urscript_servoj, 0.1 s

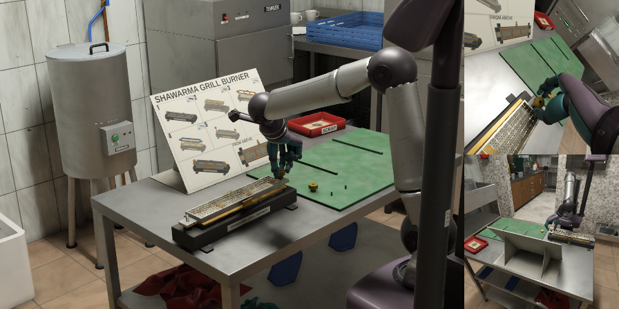R joints -6 18 9 94 -42 69 97, 538 3 92, -1 1 -100, 39 -92 -1, 31, tips 15 24 124, 24 69 125, 6 70 125, -10 40 66, -21 39 60. Torso joints 479. Base. Camera -673 1021 751, 76 -54 -36, -59 -80 -5
servoj([-0.1102, 0.3102, 0.1506, 1.6372, -0.7351, 1.1993, 1.6968])
rq_move(174)
set_thumb([0.015, 0.024, 0.124])
set_index([0.024, 0.069, 0.125])
set_middle([0.006, 0.070, 0.125])
set_ring([-0.010, 0.040, 0.066])
set_little([-0.021, 0.039, 0.060])
set_torso([0.479])
set_base([0.000, 0.000, 0.0000])

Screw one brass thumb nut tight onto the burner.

servoj([0.0474, 0.1625, 0.2006, 1.8236, -0.6568, 0.7489, 1.1035])
rq_move(175)
set_thumb([0.015, 0.023, 0.124])
set_ring([-0.010, 0.041, 0.066])
